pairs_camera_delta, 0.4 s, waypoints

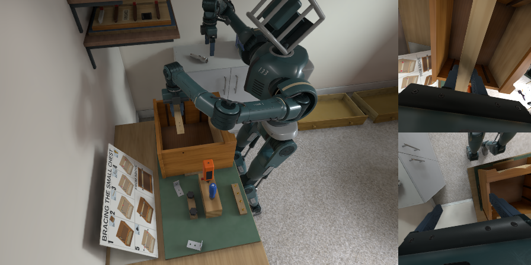R 53 -438 1241, 1 67 75, 18 73 -66, 110. L -98 -88 1089, 2 74 67, 98 -13 11, 29. Base. Camera 1850, 0 -67 -75

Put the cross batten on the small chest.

R: position x=+0 y=+0 z=+0 | L: position x=+1 y=+58 z=+72 rotation rx=+0.4 ry=-0.3 rz=-0.3 grip=-8 | base forward=+0 left=+0 turn_left=+0.0
